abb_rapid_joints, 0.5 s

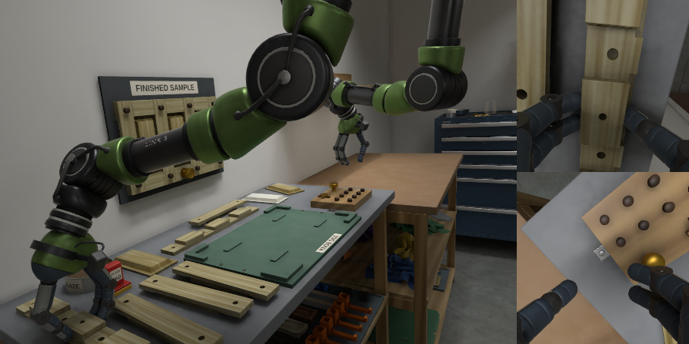R joints 25 0 99 -40 -101 -90, 392 -442 111, 0 0 -100, 53 85 0, 46, tips 0 -32 145, 12 31 147, -12 31 147. L joints 19 17 61 -39 -69 -97, 528 439 11, 0 -3 -100, 0 100 -3, 33, tips 0 25 145, 12 -25 147, -12 -25 147. Torso joints 812. Base. Camera 3 678 320, 56 -81 -19, -83 -55 -9
T_ROB_R: MoveAbsJ [25.1,0.2,98.7,-40.4,-101.4,-90.3], vmax, fine, tool0;
T_ROB_R: g_MoveTo 46.2;
T_ROB_R: Set_thumb [0.0,-32.3,145.0];
T_ROB_R: Set_index [11.5,31.0,146.5];
T_ROB_R: Set_middle [-11.5,31.0,146.5];
T_ROB_L: MoveAbsJ [19.0,16.9,61.0,-39.2,-68.7,-97.3], vmax, fine, tool0;
T_ROB_L: g_MoveTo 33.4;
T_ROB_L: Set_thumb [0.0,25.3,144.9];
T_ROB_L: Set_index [11.5,-25.2,146.6];
T_ROB_L: Set_middle [-11.5,-25.2,146.6];
Set_torso [812.1];
Set_base [0.0,0.0,0.0];

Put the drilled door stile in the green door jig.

T_ROB_R: MoveAbsJ [25.1,-2.8,103.5,-39.3,-92.4,-103.9], vmax, fine, tool0;
T_ROB_R: g_MoveTo 46.6;
T_ROB_R: Set_thumb [0.0,-32.5,145.1];
T_ROB_R: Set_index [11.5,31.4,146.6];
T_ROB_R: Set_middle [-11.5,31.4,146.6];
T_ROB_L: MoveAbsJ [18.7,14.8,69.5,-37.8,-73.5,-101.7], vmax, fine, tool0;
T_ROB_L: g_MoveTo 17.2;
T_ROB_L: Set_thumb [0.0,-9.9,127.1];
T_ROB_L: Set_index [11.5,4.7,134.4];
T_ROB_L: Set_middle [-11.5,4.7,134.4];
Set_base [0.0,0.1,0.0];
